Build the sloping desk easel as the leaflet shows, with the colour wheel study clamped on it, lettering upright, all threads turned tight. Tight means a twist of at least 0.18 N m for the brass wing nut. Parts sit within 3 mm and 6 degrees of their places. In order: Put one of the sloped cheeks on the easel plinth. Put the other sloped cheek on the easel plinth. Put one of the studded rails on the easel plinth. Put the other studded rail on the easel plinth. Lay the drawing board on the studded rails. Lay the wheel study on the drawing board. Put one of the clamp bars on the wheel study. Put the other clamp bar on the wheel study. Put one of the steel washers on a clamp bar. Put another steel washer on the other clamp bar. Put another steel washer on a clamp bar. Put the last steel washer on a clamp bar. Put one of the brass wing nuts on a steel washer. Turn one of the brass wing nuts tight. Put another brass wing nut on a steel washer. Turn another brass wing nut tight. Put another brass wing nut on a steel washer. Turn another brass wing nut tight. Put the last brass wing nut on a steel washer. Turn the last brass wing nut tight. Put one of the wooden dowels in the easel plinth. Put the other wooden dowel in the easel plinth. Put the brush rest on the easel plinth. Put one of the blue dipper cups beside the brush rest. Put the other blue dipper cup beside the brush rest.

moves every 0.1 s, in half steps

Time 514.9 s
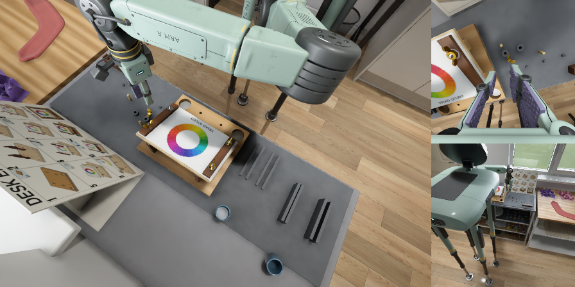C567 R455617334499600497431502573026e544559309

R458562520506408500500e450526496
R485576507504428501500e484522495
R501568502503454501500e497526492
R502548499e502520493
R502526499500496500500
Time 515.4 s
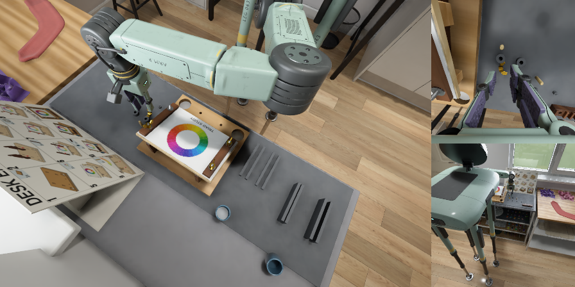C567 R451632335500600500407500536026e537565307

hold
hold
hold
R499518498500504500500
R499536496500508500500
R499542498
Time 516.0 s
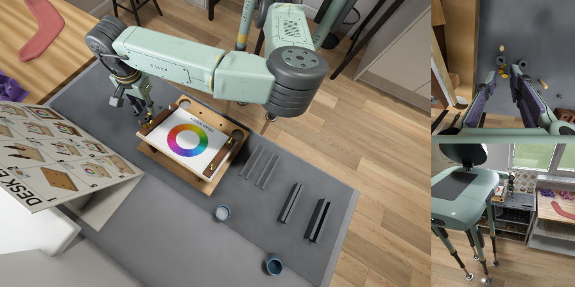C567 R451636335501600500407500538026e537567307

R500536500
R500522500
hold
hold
R500500500500500500485
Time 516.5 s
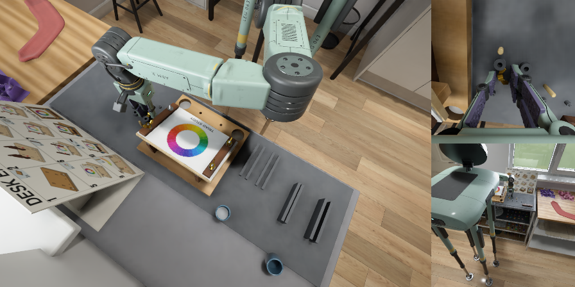C567 R451641335500600500408500539026e536569306

hold
hold
hold
hold
hold
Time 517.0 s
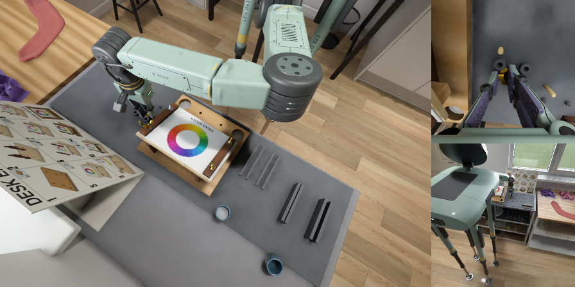C567 R451641335500600500408500539016e536569306

R500500500500500500493
hold
R500498500500500500504
R500490500
R501478502
